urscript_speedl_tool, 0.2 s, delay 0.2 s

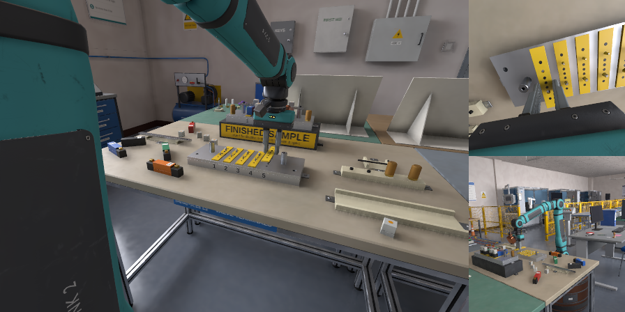R 116 240 615, 0 100 0, -92 0 38, 23. Base. Camera 1107, 0 39 92, 100 -1 0

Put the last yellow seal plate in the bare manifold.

speedl(in_tool([0.001, 0.000, 0.005, 0.00, -0.02, 0.00]), a=5)
rq_move(255)
set_base([0.000, 0.000, 0.00])
